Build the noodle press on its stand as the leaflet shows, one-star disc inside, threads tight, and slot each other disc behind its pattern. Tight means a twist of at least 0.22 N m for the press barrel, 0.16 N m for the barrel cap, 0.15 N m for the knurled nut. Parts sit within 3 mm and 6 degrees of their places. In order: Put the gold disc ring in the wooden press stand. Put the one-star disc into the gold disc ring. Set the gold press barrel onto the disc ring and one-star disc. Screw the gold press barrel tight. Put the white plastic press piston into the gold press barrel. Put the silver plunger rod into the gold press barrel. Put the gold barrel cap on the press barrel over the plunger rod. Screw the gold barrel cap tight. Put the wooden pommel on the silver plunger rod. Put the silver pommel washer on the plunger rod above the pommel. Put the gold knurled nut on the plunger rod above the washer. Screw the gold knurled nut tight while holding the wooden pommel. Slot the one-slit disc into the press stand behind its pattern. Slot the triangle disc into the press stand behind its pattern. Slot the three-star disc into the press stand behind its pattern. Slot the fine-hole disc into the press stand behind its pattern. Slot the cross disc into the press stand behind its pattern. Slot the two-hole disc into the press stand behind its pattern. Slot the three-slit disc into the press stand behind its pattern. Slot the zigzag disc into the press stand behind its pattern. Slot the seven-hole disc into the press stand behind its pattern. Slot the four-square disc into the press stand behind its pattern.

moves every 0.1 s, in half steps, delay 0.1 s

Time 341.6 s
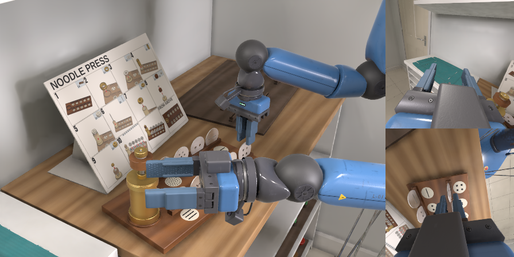C531 R534646483501600503576501435018e610607490 L481601375400500492492500600064e619605387

R545428503496500537500
R554438503496500540524
R541468502497500530500
R520500502498500517500
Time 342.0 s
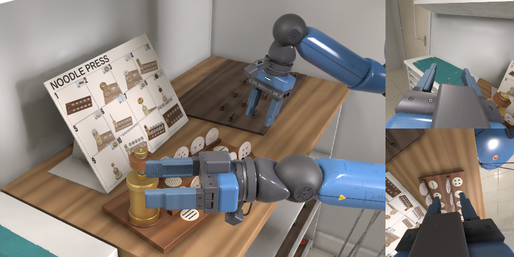C531 R542630483476597501573519434050e628607492 L481601375400500492492500600064e619605387

hold
R500504500 L496502499
hold
R500500500
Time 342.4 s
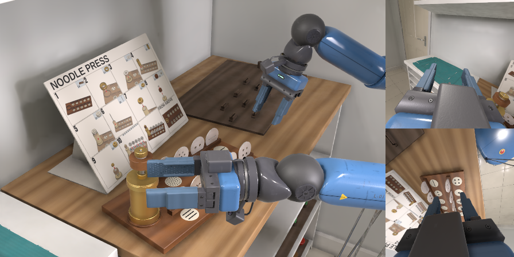C531 R545630484469595500571524434050e636606493 L481601375400500492492500600064e619605387

hold
hold
hold
R500500500
